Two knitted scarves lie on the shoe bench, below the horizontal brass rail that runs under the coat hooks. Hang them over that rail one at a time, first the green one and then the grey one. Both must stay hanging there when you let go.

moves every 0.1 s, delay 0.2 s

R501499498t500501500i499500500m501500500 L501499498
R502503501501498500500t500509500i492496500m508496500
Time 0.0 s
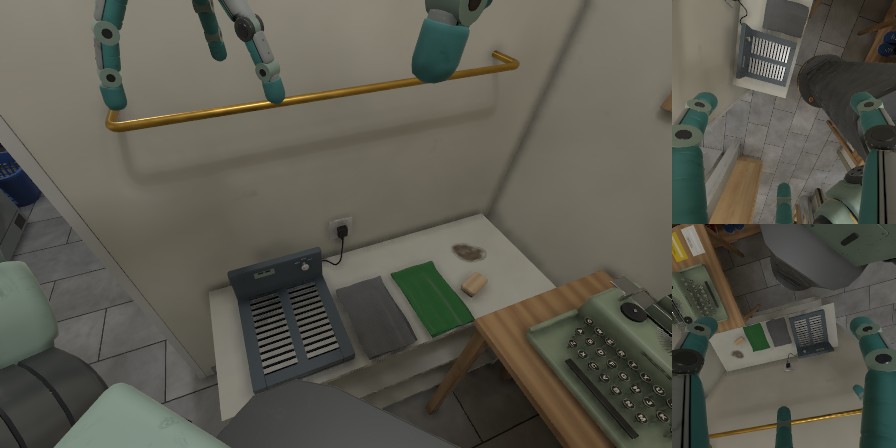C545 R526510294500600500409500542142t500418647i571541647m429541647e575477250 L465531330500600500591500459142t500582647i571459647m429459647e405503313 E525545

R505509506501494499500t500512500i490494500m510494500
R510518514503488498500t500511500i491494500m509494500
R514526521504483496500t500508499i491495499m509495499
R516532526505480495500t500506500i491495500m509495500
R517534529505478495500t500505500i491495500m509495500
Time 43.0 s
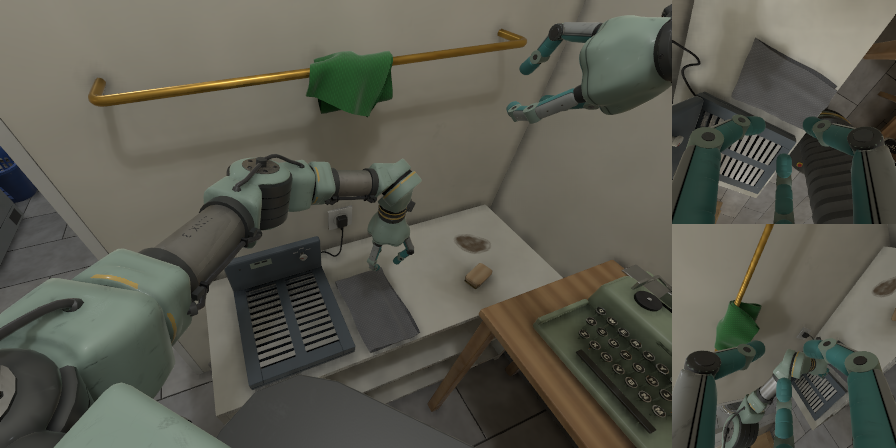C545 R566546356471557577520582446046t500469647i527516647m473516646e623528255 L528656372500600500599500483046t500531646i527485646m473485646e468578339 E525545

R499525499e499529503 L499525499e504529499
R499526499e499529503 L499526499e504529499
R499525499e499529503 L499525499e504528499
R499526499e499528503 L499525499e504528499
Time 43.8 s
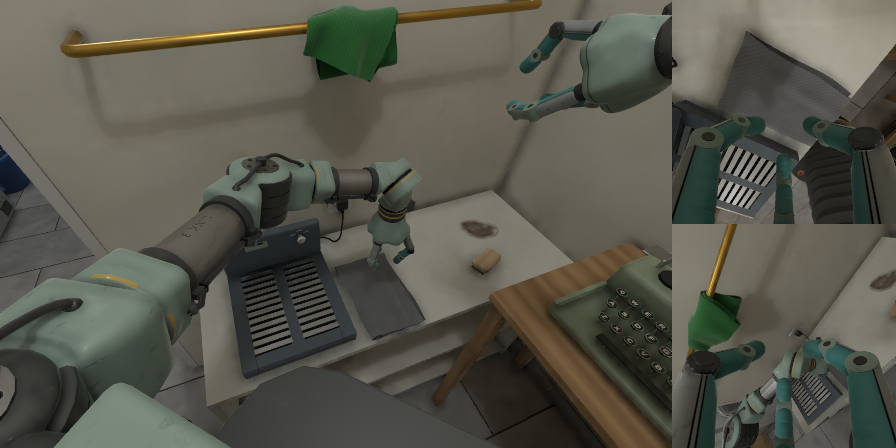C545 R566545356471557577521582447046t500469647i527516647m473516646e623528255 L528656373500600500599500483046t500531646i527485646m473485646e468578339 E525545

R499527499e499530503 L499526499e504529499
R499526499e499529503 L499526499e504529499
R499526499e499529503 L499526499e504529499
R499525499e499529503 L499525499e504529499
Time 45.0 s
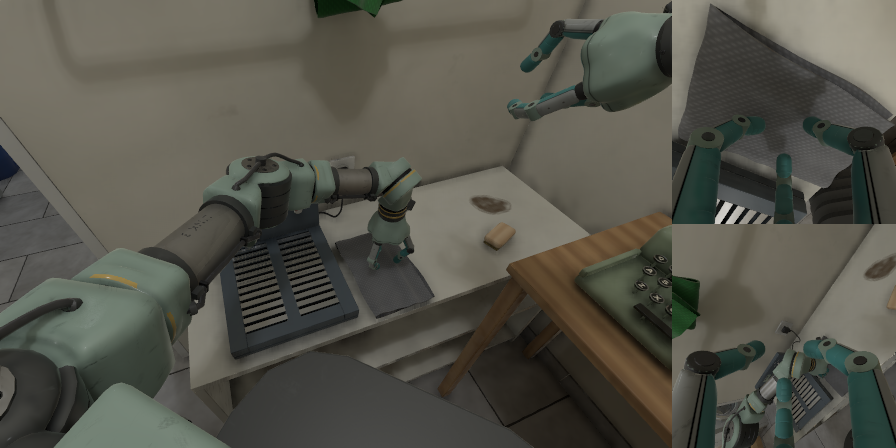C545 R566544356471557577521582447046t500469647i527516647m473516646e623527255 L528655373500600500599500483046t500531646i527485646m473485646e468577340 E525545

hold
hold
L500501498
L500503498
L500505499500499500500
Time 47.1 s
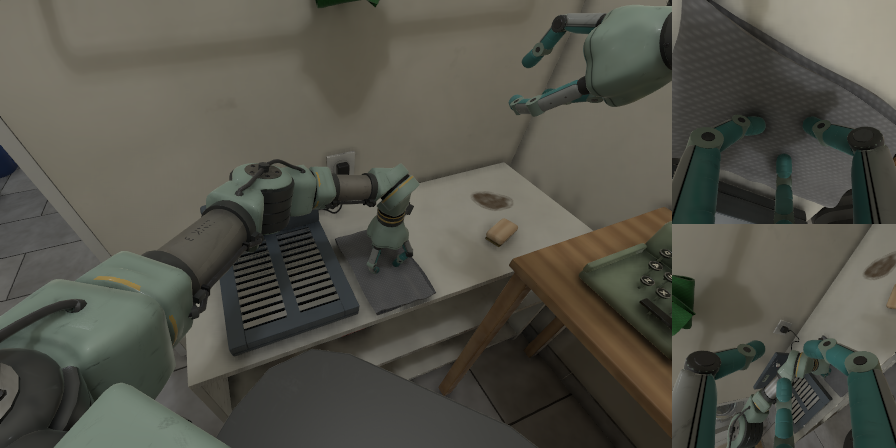C545 R566543356471557577521582447046t500469647i527516647m473516646e623526256 L528659373500600500599500484046t500531647i527485646m473485646e469579339 E525545

L499500499
Lt500495500i497502501m504502500
Lt500494500i495503500m505503500
Lt500493500i495503500m505503500
Lt500493499i494503499m505503499
Lt500493499i494503499m506503499
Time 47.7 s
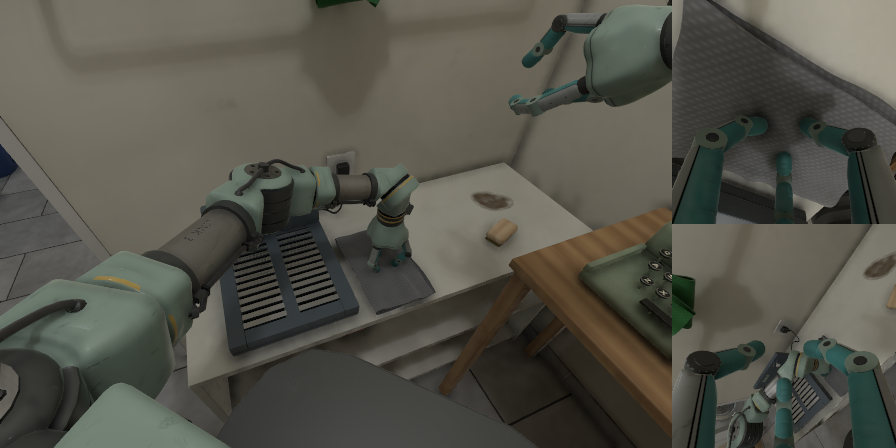C545 R566543356471557577521582447046t500469647i527516647m473516646e623526256 L528659373500600500599500484037t500526647i523487647m477487647e469579339 E525545

Lt500494500i495503500
Lt500495500i495503500m504502500
Lt500495500i496503500m504502500
Lt500494499i495503499m504502500
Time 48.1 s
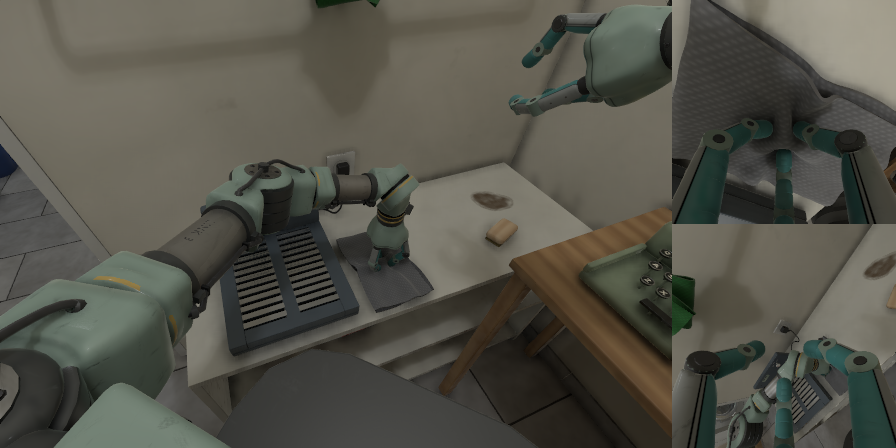C545 R566543356471557577520582447046t500469647i527516647m473516646e623526256 L528659373500600500599500484025t500519647i518489647m481489646e469579339 E525545

Lt500494500i495503500m504503500
L500500499t500495500i495503500m504503500
Lt500495500i495503500m505503500
Lt500493499i494504499m505503499
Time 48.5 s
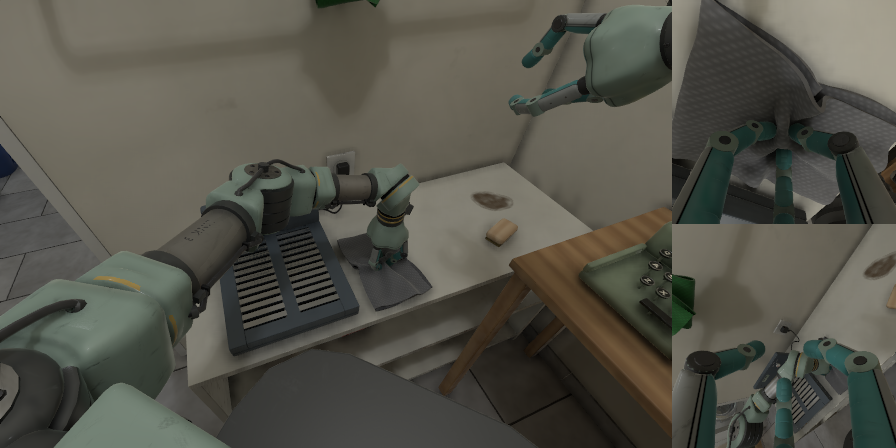C545 R566543356471557577521582447046t500469647i527516647m473516646e623526256 L528659373500600500599500484017t500513647i515491648m484491647e469579339 E525545

Lt500493499i493504499m506504499
Lt500498499i497502499m507504499
Lt500487494i484510491m515509492
Lt500477486i472517480m528516481
Lt500469479i464521469m535521469
Lm534520471
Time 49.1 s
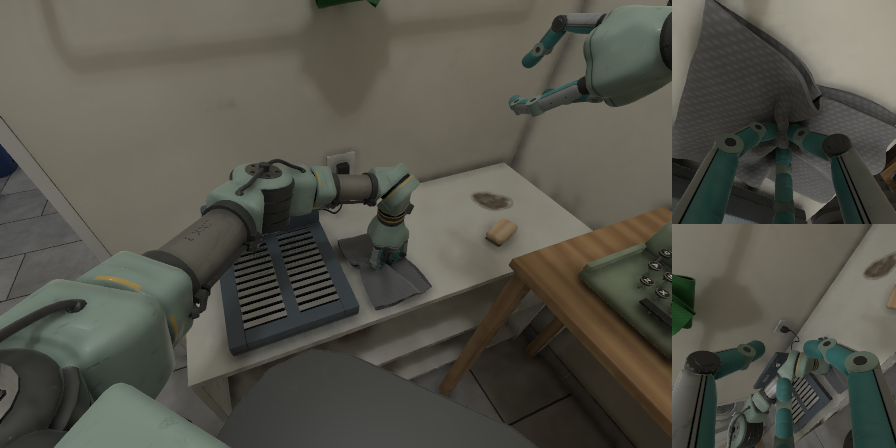C545 R566543356471557577520582447046t500469647i527516647m473516646e623526256 L528659373500600500599500484008t500509647i511493647m488493647e469579339 E525545

Li467521471
L499499498t500472481
L499491499
L499482499
L498470498
L497461496501500501500
L495454494503500501500
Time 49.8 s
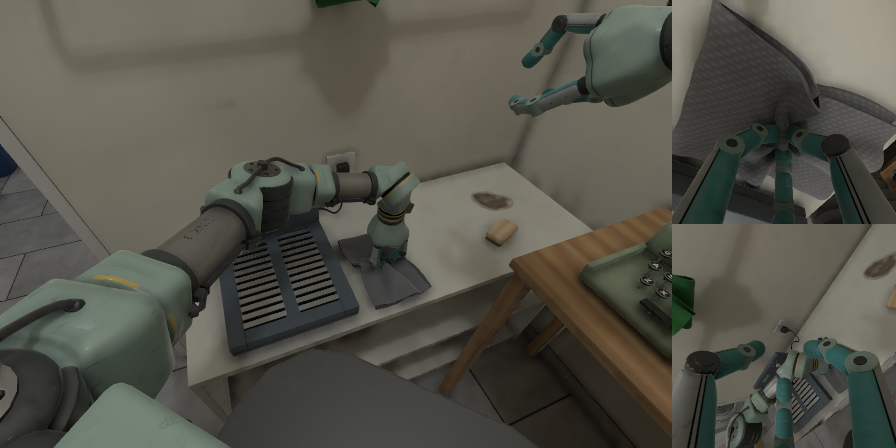C545 R566544356471557577520582446046t500469647i527516647m473516646e623526255 L528656373500600500599500484007t500509647i510493647m489493647e468576340 E525545

L494452492504500502500
L493458492504500502500
L495467493503500502500
L497481495
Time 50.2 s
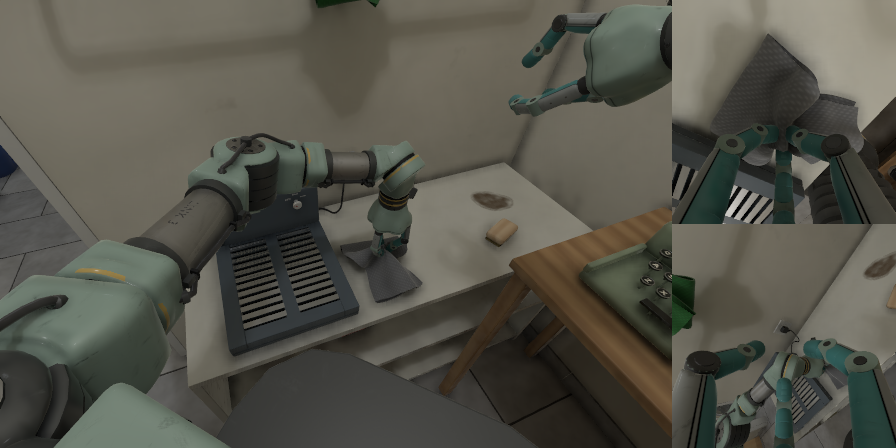C545 R566543356471557577521582447046t500469647i527516647m473516646e623526255 L527641371499600504599502484007t500509647i510493647m489493647e463566343 E525545

hold
hold
hold
hold
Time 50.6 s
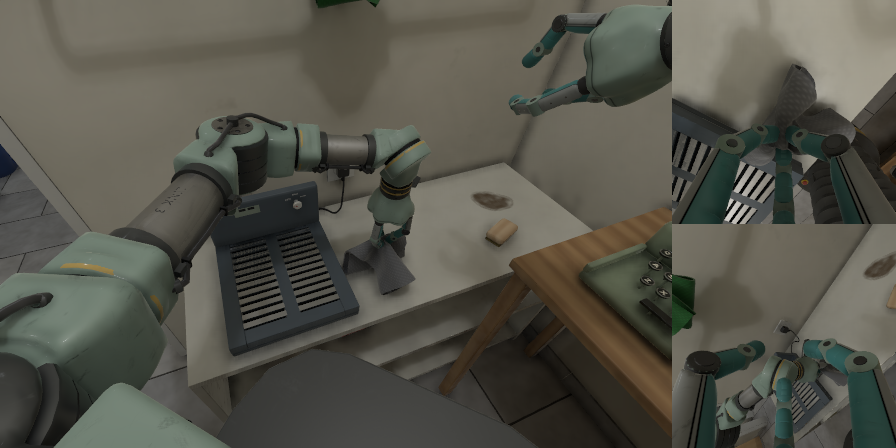C545 R566543356471557577520582447046t500469647i527516647m473516646e623526256 L526635370498600506599503484007t500509647i510493647m489493647e461563343 E525545

L499498499
hold
hold
hold
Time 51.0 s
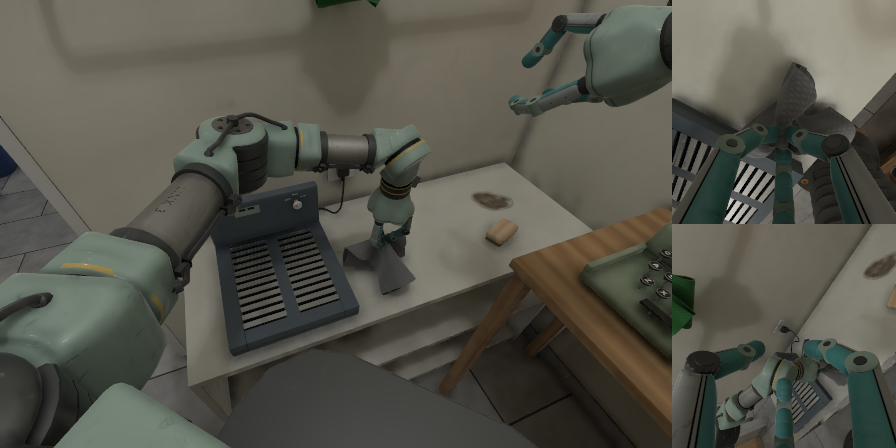C545 R566543356471557577521582447046t500469647i527516647m473516646e623526255 L526635370498600506599503484007t500509647i510493647m489493647e461563343 E525545

hold
hold
hold
hold
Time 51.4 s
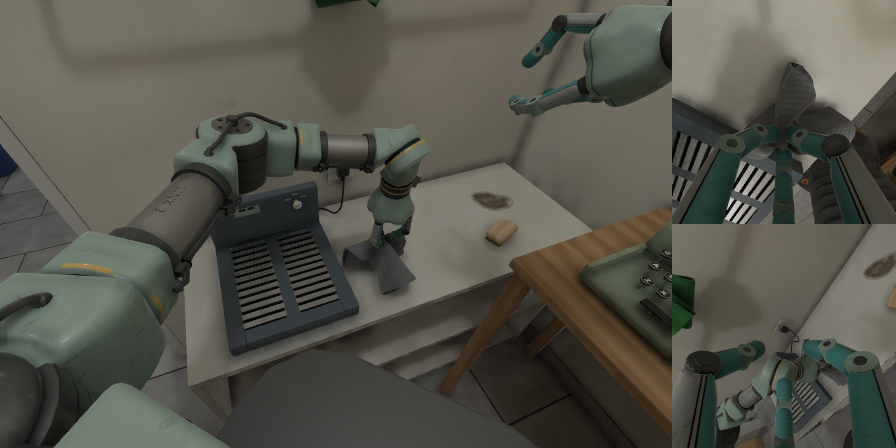C545 R566543356471557577521582447046t500469647i527516647m473516646e623526255 L526635370498600506599503484007t500509647i510493647m489493647e461563343 E525545

hold
hold
hold
hold
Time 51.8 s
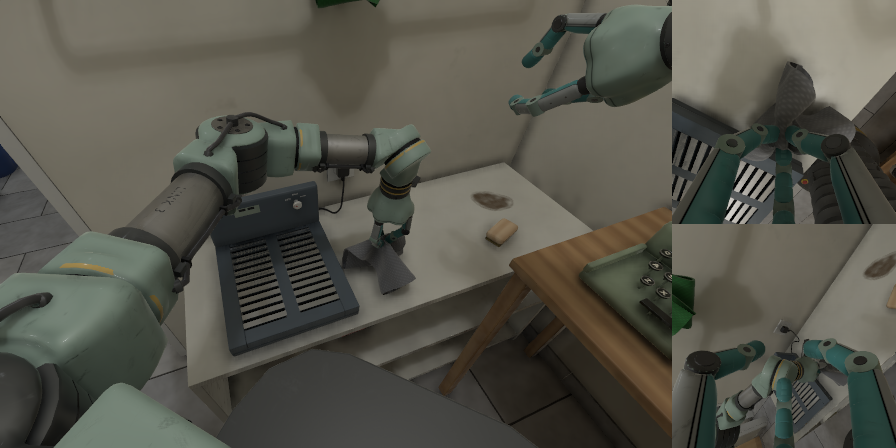C545 R566543356471557577521582447046t500469647i527516647m473516646e623526255 L526635370498600506599503484007t500509647i510493647m489493647e461563343 E525545

hold
hold
hold
hold
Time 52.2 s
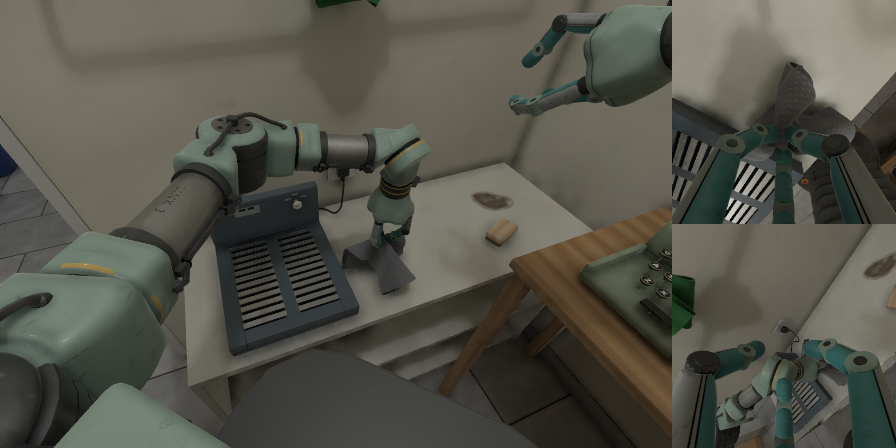C545 R566543356471557577521582447046t500469647i527516647m473516646e623526255 L526635370498600506599503484007t500509647i510493647m489493647e461563343 E525545

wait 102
E501496
E504476
E508446
E512418
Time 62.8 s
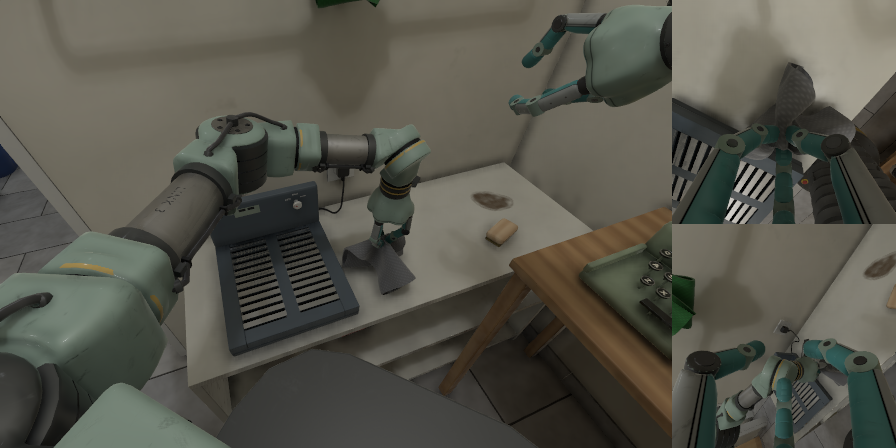C545 R566544356471557577520582446046t500469647i527516647m473516646e623526255 L526635370498600506599503484007t500509647i510493647m489493647e462563343 E525544

E514406
E512418
hold
hold
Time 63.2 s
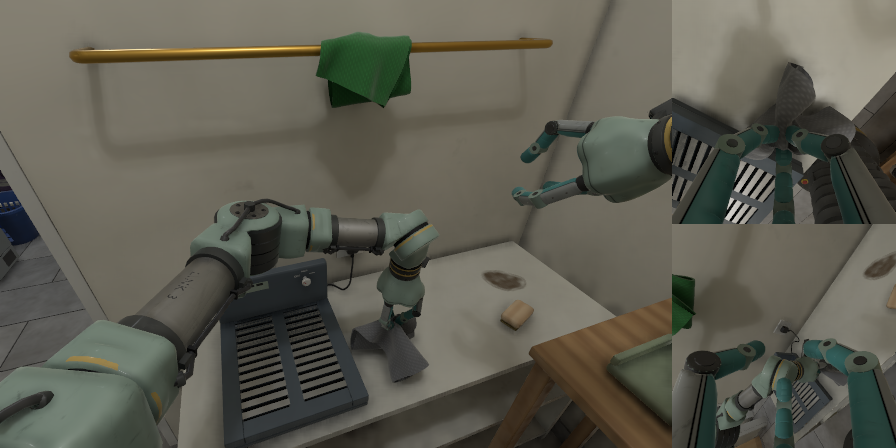C527 R572551350475557578518582446046t500469647i527516647m473516646e624534247 L533643366498600506598503479007t500509647i510493647m489493647e467570343 E527527

hold
hold
hold
hold
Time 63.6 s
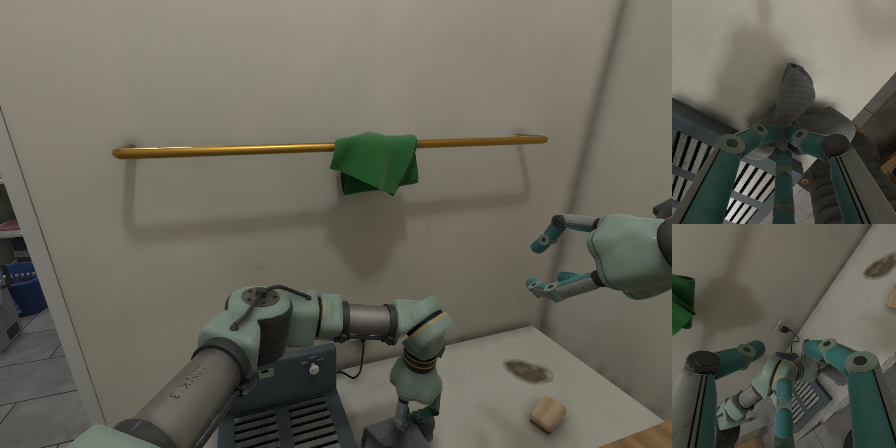C519 R574555349476557579517582445046t500469647i527516647m473516646e624537244 L535646365498600506597503477007t500509647i510493647m489493647e469574343 E529519

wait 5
L498490498502500500500
L496480496503500500500
L492464494505500501500
L489452491506500502500
L487441490507500502500
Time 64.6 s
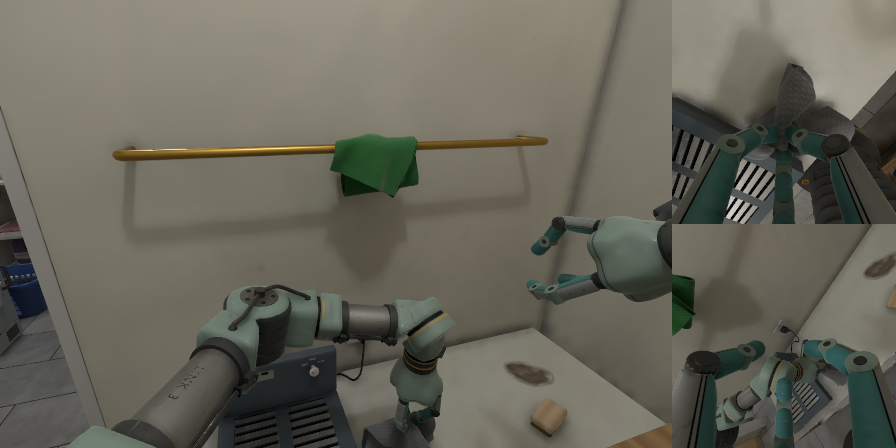C519 R574555349476557578517582445046t500469647i527516647m473516646e624537244 L535643365498600508597504477007t500509647i510493647m489493647e467570344 E529519

L485436489508500502500
L484433490508500502500e487457498
L483433490508500503500e488457496
L482433491507500503500
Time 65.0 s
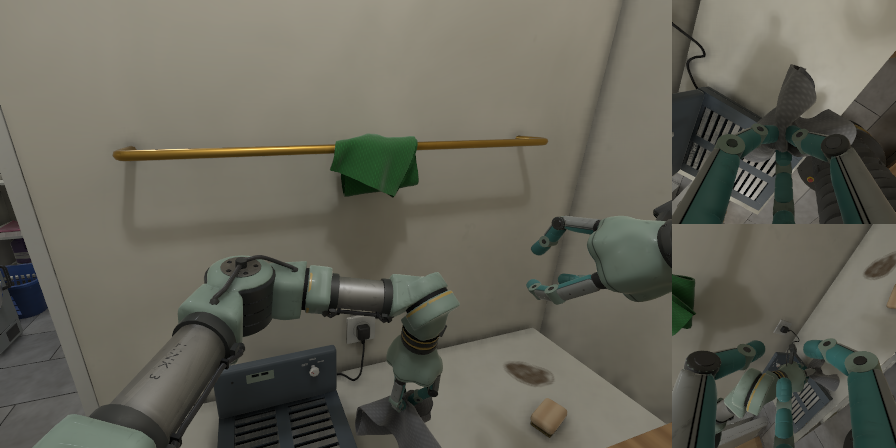C519 R574555349476557579517582445046t500469647i527516647m473516646e624537244 L530623362496598517597508478007t500509647i510493647m489493647e462555344 E529519

L481433492508500503500
L480434493508500503500
L480434493508500503500
L479434494508500503500
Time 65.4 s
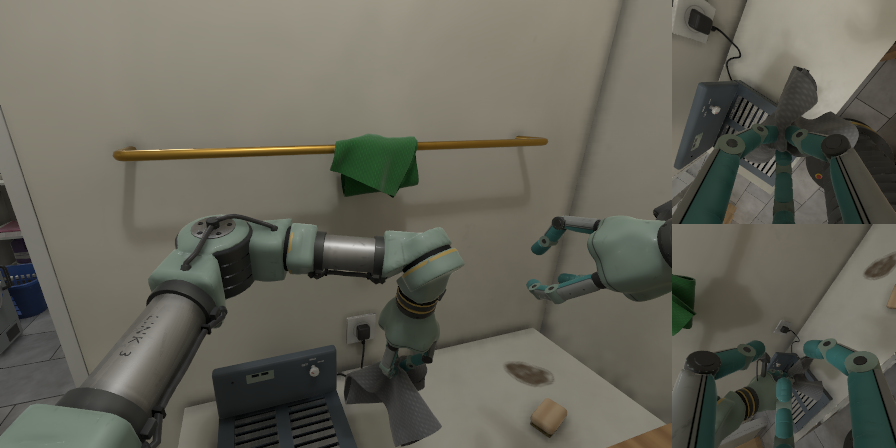C519 R574555349476557579517582445046t500469647i527516647m473516646e624537244 L524600360493596526597513478007t500509647i510493647m489493647e457540341 E529519

L478434495508500503500
L477434496508500503500
L477435496508499503500
L476435497508499503500
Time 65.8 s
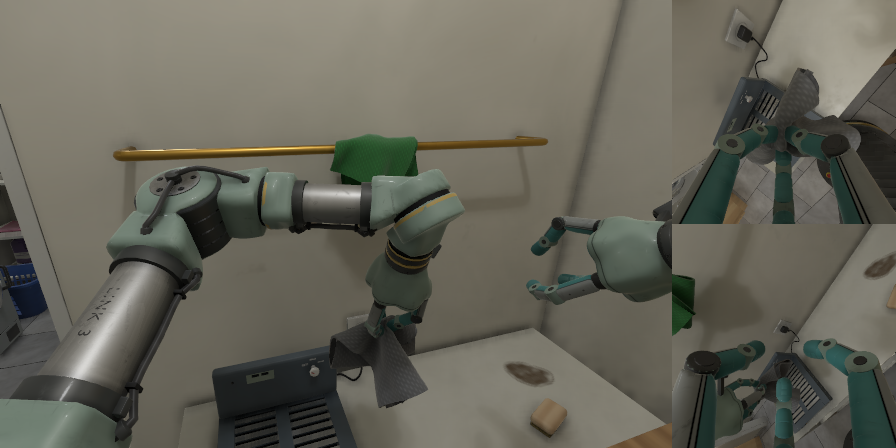C519 R574555349476557579517582445046t500469647i527516647m473516646e624537245 L517578358490593535596518480007t500509647i510493647m489493647e451524335 E529519

L476435498508499503500
L475435499508500502500e485466474
L475436499508500502500e486469474
L475440500507500502500
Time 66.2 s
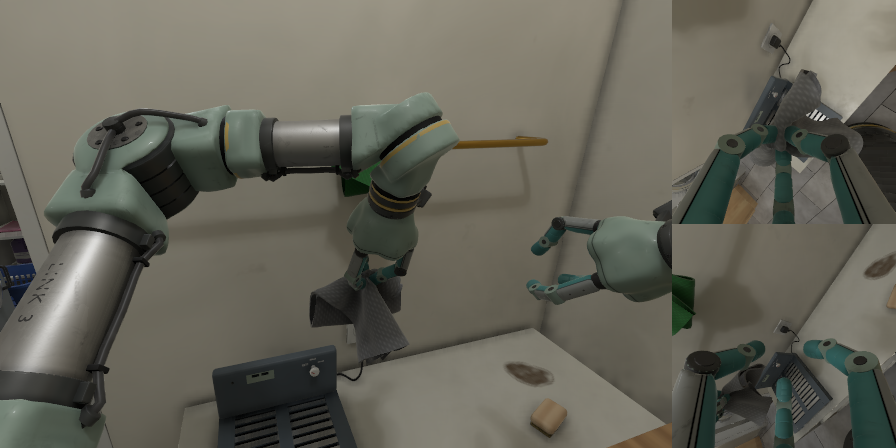C519 R574555349476557579517582445046t500469647i527516647m473516646e625537245 L509556358487589544596522482007t500509647i509493647m489493647e446509326 E529519

L476445500507500503500
L481457500506500502500
L486468500
L492482500502500501500
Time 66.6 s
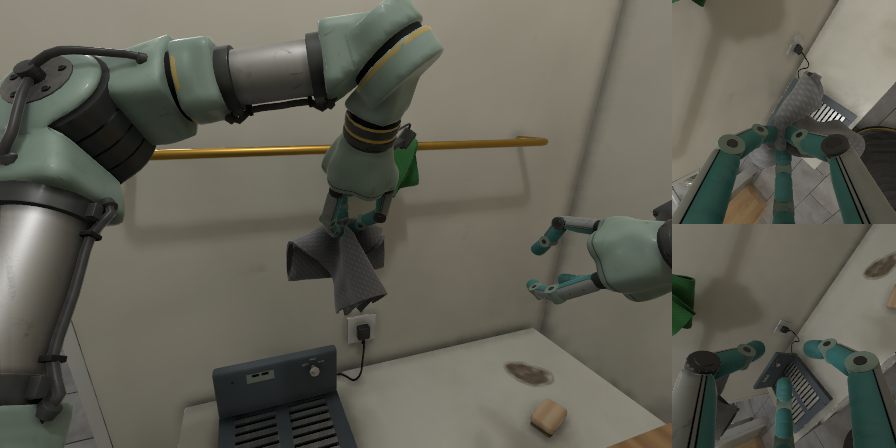C519 R574554349476557579517582445046t500469647i527516647m473516646e625537245 L501536358485585551595526484007t500509647i509493647m489493647e441500317 E529519

hold
L499497499501500501500
hold
hold
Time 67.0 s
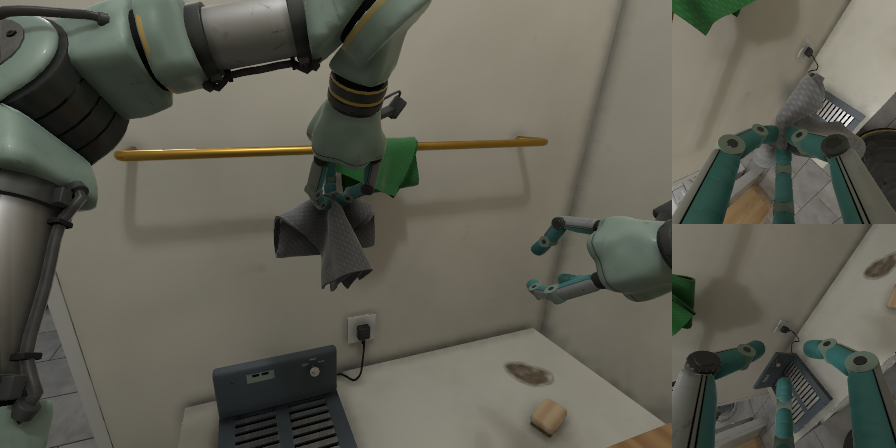C519 R574555349476557579517582445046t500469647i527516647m473516646e625537245 L498530359485583553595527485007t500509647i509493647m489493647e440498315 E529519

hold
hold
hold
hold
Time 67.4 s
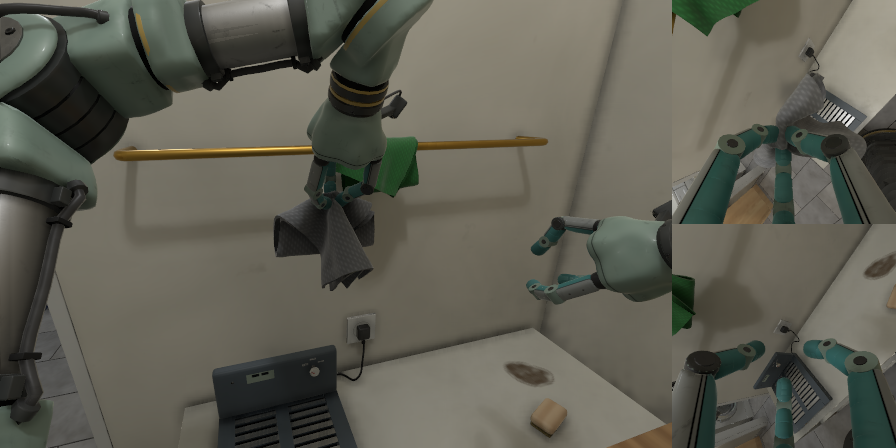C519 R574555349476557579517582445046t500469647i527516647m473516646e625537245 L498530359484583554595528485007t500508647i509493647m489493647e440498315 E529519

hold
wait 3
L496491499501500500500
L491482500503500501500
L485467502505500501500
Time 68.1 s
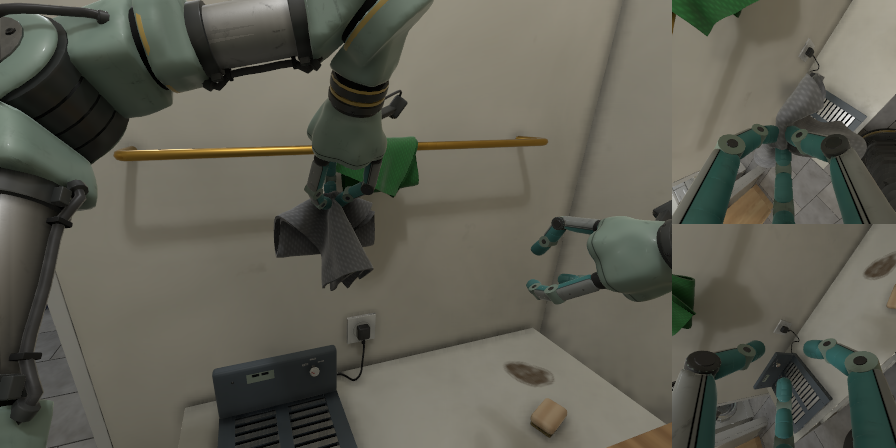C519 R574555349476557579517582445046t500469647i527516647m473516646e625537245 L498529359484583554595528485007t500508647i509493647m489493647e440498314 E529519

L479456503506500502500
L475447504507500502500
L472442505508500502500
L470440507509500503500
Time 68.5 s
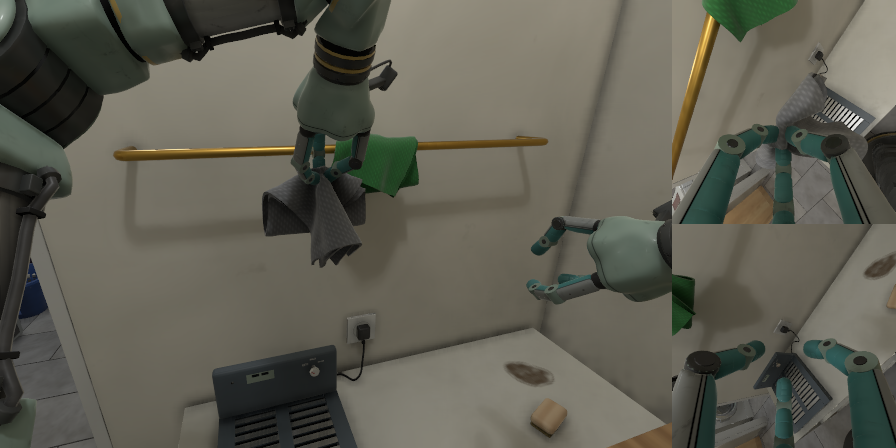C519 R574555349476557579517582445046t500469647i527516647m473516646e625537245 L492516360483579558594530486007t500508647i509493647m489493647e438492308 E529519

L469441509509500503500
L470446515509499503500
L472452521508499502500
L475463530
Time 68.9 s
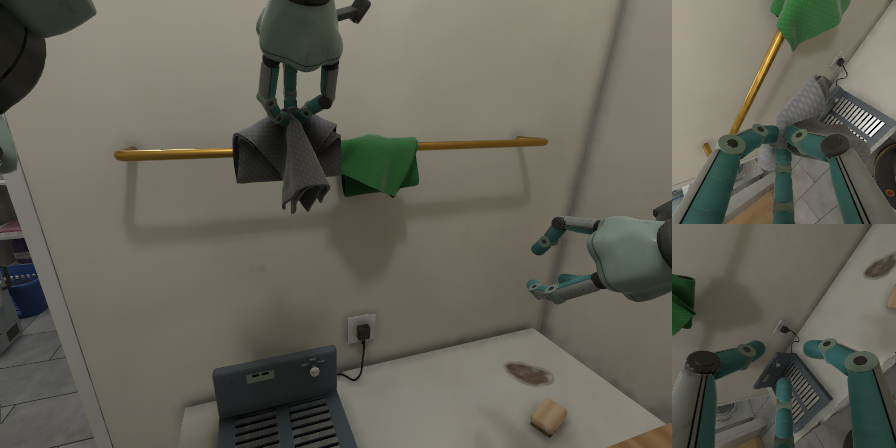C519 R574554349476557579517582445046t500469647i527516647m473516646e625537245 L482497364481573566593534490006t500508647i509493647m489493647e436487299 E529519

L477472537503500501500
L480484543
L483492545
L485501543
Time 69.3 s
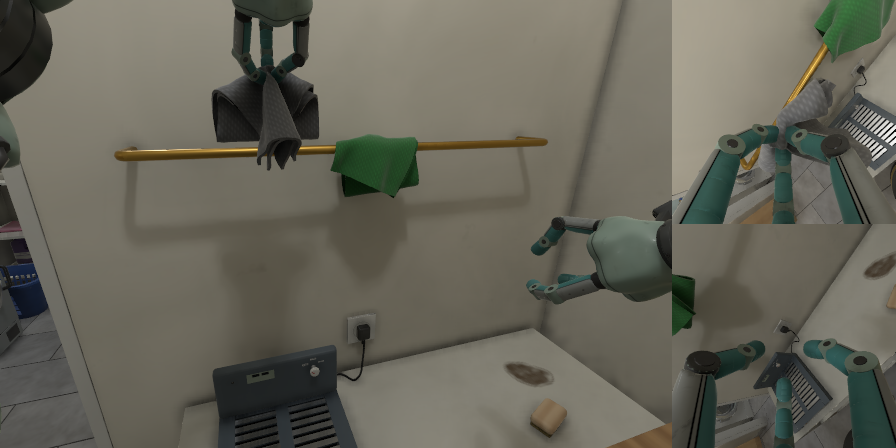C519 R575555349477557579517582445046t500469647i527516647m473516646e625537245 L474486376480570569593535491006t500508647i509493647m489493647e442487300 E529519

L487507539500500500500
L490515531499500500500
L492522523497500499500
L495527515496500499500
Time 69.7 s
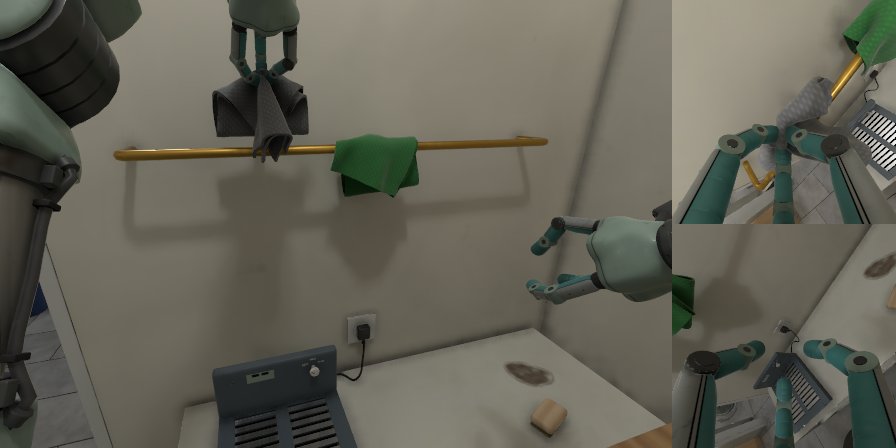C519 R574555349476557578517582445046t500469647i527516647m473516646e625537245 L469488390480571568593535491006t500508647i509493647m489493647e447491307 E529519

L496530509495500498500e489515517
L498529503495500498500
L499529499494500498500
L500526496493500498500
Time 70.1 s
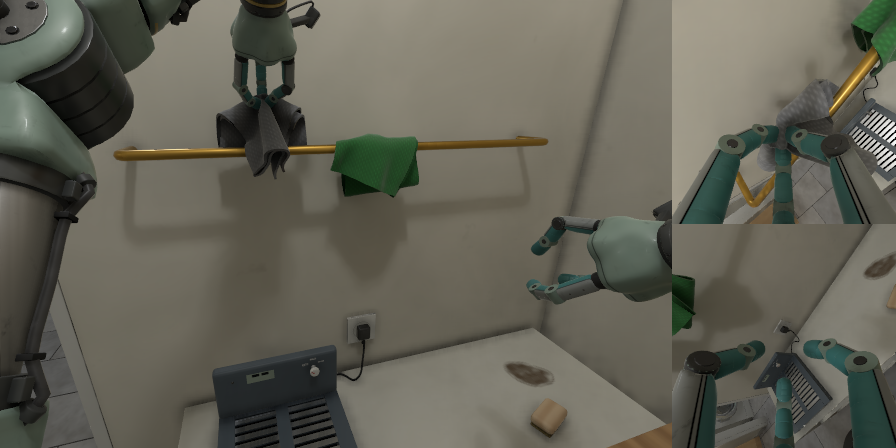C519 R574555349476557579517582445046t500469647i527516647m473516646e625537245 L468498395481575564594533489006t500508647i509493647m489493647e443495312 E529519

L501522496494500498500
L501513496496500499500
hold
L500501498499500500500
